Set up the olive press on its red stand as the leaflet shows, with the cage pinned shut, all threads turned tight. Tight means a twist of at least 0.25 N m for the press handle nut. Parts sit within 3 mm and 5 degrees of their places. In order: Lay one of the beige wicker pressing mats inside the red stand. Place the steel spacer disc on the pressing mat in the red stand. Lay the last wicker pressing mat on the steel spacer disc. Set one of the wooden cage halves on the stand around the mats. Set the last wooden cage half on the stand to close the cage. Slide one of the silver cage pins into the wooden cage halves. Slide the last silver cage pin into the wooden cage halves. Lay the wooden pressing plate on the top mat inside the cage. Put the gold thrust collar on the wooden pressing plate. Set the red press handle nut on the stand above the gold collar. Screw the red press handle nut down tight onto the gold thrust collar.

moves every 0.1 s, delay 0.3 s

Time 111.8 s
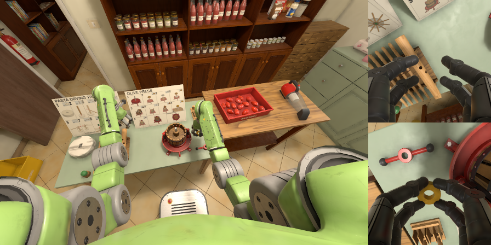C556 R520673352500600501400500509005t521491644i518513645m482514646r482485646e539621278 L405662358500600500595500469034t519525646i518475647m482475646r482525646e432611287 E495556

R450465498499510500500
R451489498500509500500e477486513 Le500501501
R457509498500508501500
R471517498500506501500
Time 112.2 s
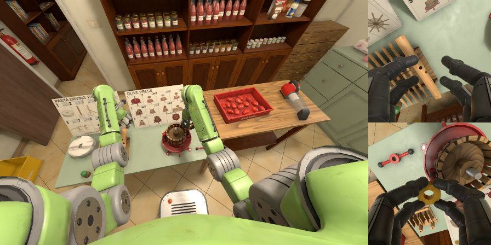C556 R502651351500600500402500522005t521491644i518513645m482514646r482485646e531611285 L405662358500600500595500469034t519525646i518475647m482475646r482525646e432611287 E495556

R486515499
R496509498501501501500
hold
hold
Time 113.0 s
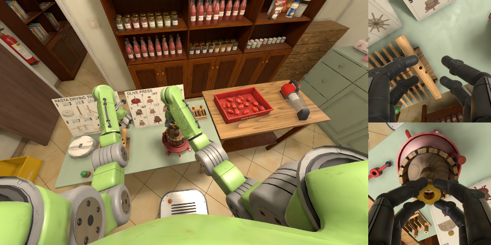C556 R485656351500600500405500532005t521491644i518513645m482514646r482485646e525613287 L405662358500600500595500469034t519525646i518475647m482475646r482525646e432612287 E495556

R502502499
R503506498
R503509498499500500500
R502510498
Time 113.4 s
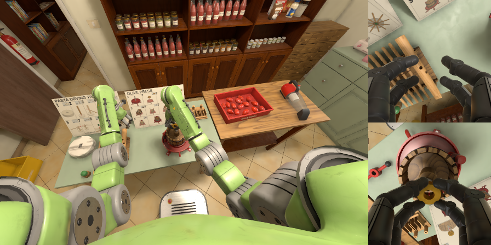C556 R486656351500600500405500532005t521491644i518513645m482514646r482485646e525613286 L405662358500600500595500469034t519525646i518475647m482475646r482525646e432612287 E495556

R501510499
R501513499
R501512499
R501510499
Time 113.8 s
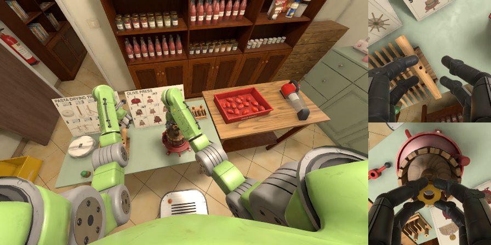C556 R486661351500600499405501532005t521491644i518513645m482514646r482485646e525615286 L405662358500600500595500469034t519525646i518475647m482475646r482525646e432612287 E495556

R501506499
hold
hold
hold
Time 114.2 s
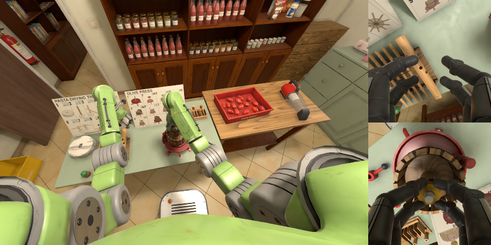C556 R486666351500600499405501532005t521491644i518513645m482514646r482485646e526618286 L405662358500600500595500469034t519525646i518475647m482475646r482525646e432612287 E495556

hold
R502500498
hold
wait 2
Rt498512494i500476488m500474487r500527486
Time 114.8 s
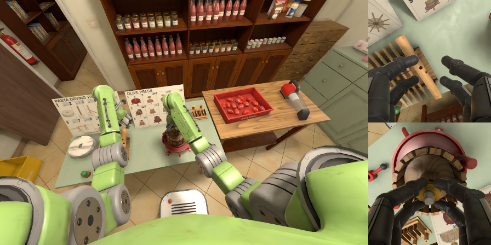C556 R486666351500600500405500532005t521491644i518513645m482514646r482485646e526618286 L405662358500600500595500469034t519525646i518475647m482475646r482525646e432612287 E495556

Rt499501498i500489495m500487494r500514493
Rt499489502i500505500m500504500r500497499
Rt498485503i500511502m500510501r500492501
Rt498485503i500512502m500511501r500491501
Rt497491501i500511501m500509501r500492501
Rt498498500i500504500m500503500r500497500
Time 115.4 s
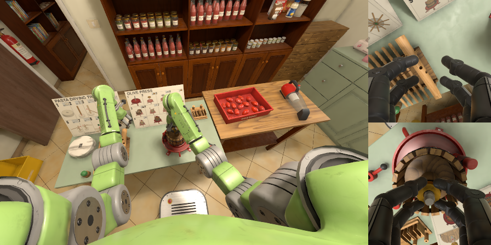C556 R486666351500600499405501532013t521486645i518515645m482516645r482483646e526618286 L405662358500600500595500469034t519525646i518475647m482475646r482525646e432612287 E495556

Rt499501500i500499500
Rt500502500i500498500m500499500r500501500
hold
hold
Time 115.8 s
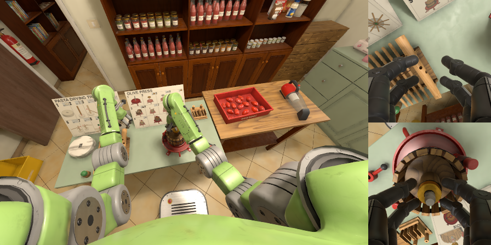C556 R486666351500600499405500532033t518475647i518525647m482525646r482475647e526618286 L405662358500600500595500469034t519525646i518475647m482475646r482525646e432612287 E495556

hold
R501493499
R501484499
R505478498500496500500t500498500i500502500m500502500r500498500
R513476496500488500500
R521480494500478500500
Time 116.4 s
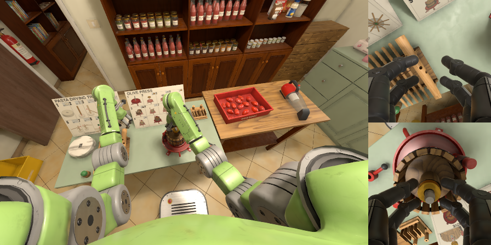C556 R486663351500600500405500532032t518476647i518524647m482524646r482476647e526617286 L405662358500600500595500469034t519525646i518475647m482475646r482525646e432612287 E495556

R529488493500469500500
R533496492500464500500
R534504491500462500500
R534512491500462499500
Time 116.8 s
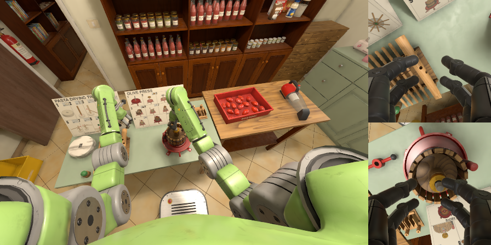C556 R494655349500600500400500502036t518474647i518526647m482526646r482474647e530613283 L405662358500600500595500469034t519525646i518475647m482475646r482525646e432612287 E495556

R534520492500463499500
R533527492500463499500
R533533491500463500500
R533536491500463500500
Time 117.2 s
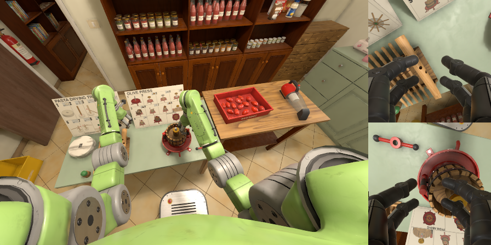C556 R509660346499600500415500447036t518474647i518526647m482526646r482474647e537614275 L405662358500600500595500469034t519525646i518475647m482475646r482525646e432612287 E495556

R533536491500463499500
R533536491501463499500
R533536491501463500500
R530533492501466500500
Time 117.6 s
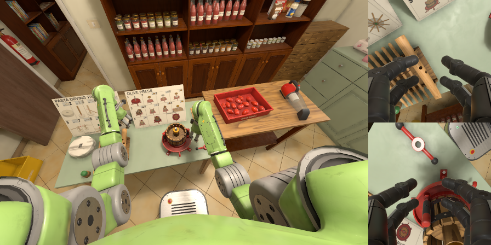C556 R523675342499600499457499410036t518474647i518526647m482526646r482474647e543618268 L405662359500600500595500469034t519525646i518475647m482475646r482525646e432612287 E495556

R526530493501470499500
R519525495501478499500
R511521497501488500500
R504514498
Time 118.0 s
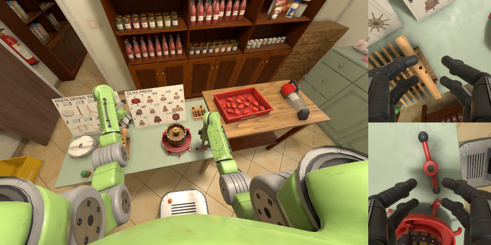C556 R536690339499600500507500400036t518474647i518526647m482526646r482474647e546622263 L405662359500600500595500469034t519525646i518475647m482475646r482525646e431612287 E495556

R501505498500499500500
R500500499
hold
hold
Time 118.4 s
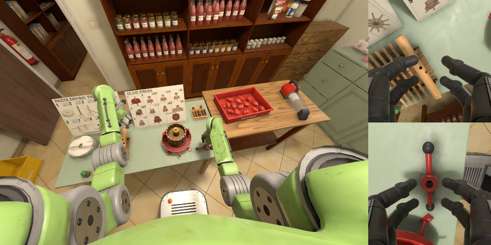C556 R539697339499600500518500402036t518474647i518526647m482526646r482474647e546624262 L405662359500600500595500469034t519525646i518475647m482475646r482525646e432612287 E495556

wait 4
R500508499500500499500
R500517500
R500521500
R500520499501501500500t500503500i500497500m500498500r500503500
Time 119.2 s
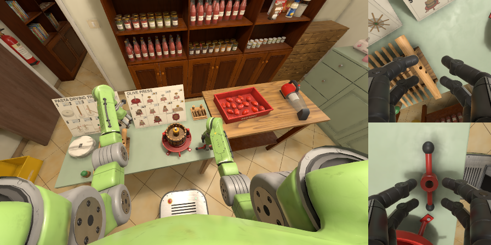C556 R539698339500600500518500402036t518474647i518526647m482526646r482474647e546624263 L405662359500600500595500469034t519525646i518475647m482475646r482525646e432612287 E495556

R500518499t500505500i500495500m500495500r500505500
R501514499t500505500i500495500r500505500
R501508499t500505500i500495500m500495500r500505500
Rt500505500i500495500m500495500r500505500
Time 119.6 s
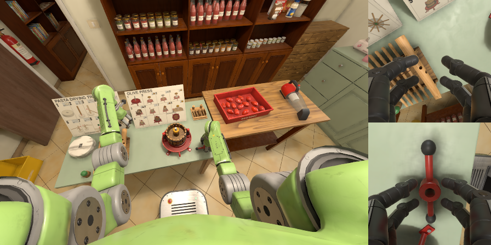C556 R538707339500600500517500402031t518477647i518524647m482524646r482476647e546627264 L405662359500600500595500469034t519525646i518475647m482475646r482525646e432612287 E495556

Rt500505500i500495500m500495500r500505500
Rt500505500i500495500m500495500r500505500
Rt500505500i500495500m500495500r500505500
Rt501500500i500498500m500495500r500505500
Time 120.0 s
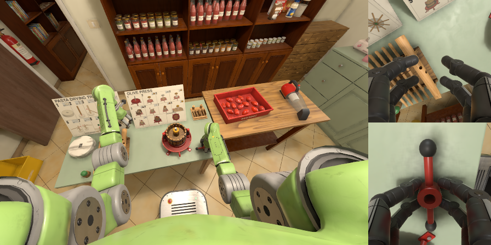C556 R538710339500600500517500402019t518483647i518518647m482518646r482482647e546628264 L405662359500600500595500469034t519525646i518475647m482475646r482525646e432612287 E495556

Rt500502499i500498499m500499499r500502499
Rt500515493i500480491m500481491r500519491
Rt500525487i500466481m500468481r500533481
Rt500525487i500465480m500466481r500534480
Rt499523488m500468482
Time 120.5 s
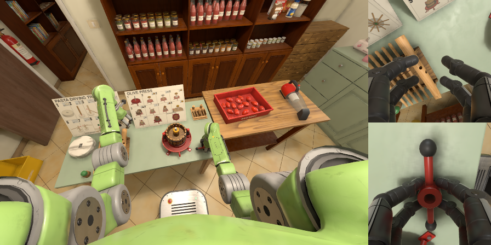C556 R538710339500600500517500402013t519486646i518515646m482515646r482486646e546628264 L405662359500600500595500469034t519525646i518475647m482475646r482525646e432612287 E495556

hold
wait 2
R500489499500499500500
R497477500500497500500
R489467502500490500500t499524487i500465478m500467480r500534479
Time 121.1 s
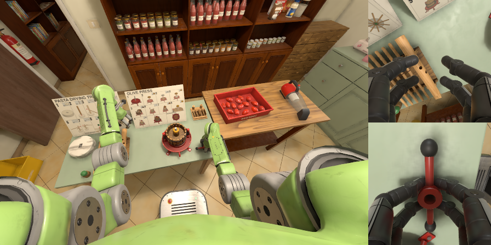C556 R538710339500600500517500402009t519488645i518514646m482513645r482488645e546628264 L405662358500600500595500469034t519525646i518475647m482475646r482525646e432612287 E495556

R481459504500482500500
R472453505500474500500t498527484i500461474m501463476r500538475
R465450507499468499500t498529482i501458470m501459472r501541471
R462449508499465499500t498529481i500457469m500457469r500543468
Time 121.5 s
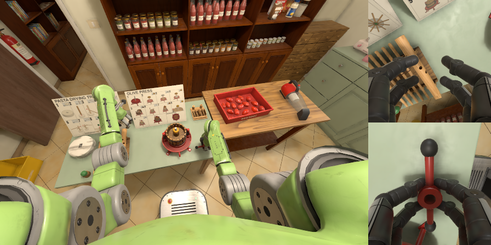C556 R535699340500600501528501404009t520488645i518513646m482513645r482488645e545624263 L405662358500600500595500469034t519525646i518475647m482475646r482525646e431612287 E495556

R462448508499465500500
R463448508499465500500e486479521 Le500501501
R462449508499466500500e484484523
R456455509499470501500
